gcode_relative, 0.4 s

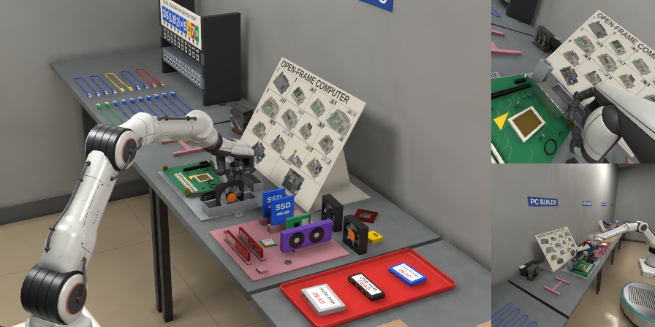R 783 389 826, 14 2 -99, 97 18 14, 0, tips 13 53 155, 36 75 156, 9 63 99, -14 58 89, -31 58 80. Base. Camera -370 -1419 1888, 50 76 -42, 83 -55 0

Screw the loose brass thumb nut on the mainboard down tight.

G91 G1 X0.0 Y0.0 Z0.0 A0.0 B0.0 C0.0 S0.1
M100 (thumb) 4.7 -0.3 -1.8
M100 (index) -1.8 0.8 -0.4
